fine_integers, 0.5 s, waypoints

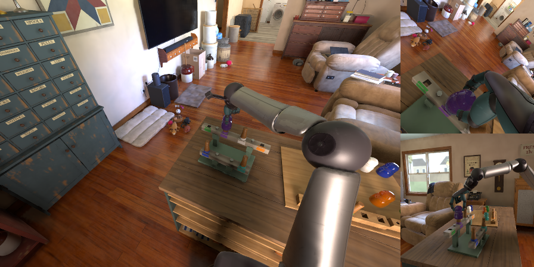R 650 320 240, 0 0 -100, 99 16 0, 41, tips 16 19 124, 23 74 125, 7 74 125, -10 43 56, -22 42 51. Base. Camera 17 189 734, 66 30 -69, 41 -91 0
64975,32028,24024,20324,23936,40,4058,1593,1878,12438,2333,7440,12531,672,7434,12491,-986,4288,5559,-2188,4169,5093,0,0,0

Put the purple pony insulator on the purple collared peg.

65152,32091,23976,29083,11643,164,4133,1579,1646,12443,2334,7644,12550,673,7639,12505,-995,4309,5525,-2134,4119,5149,0,-6,1
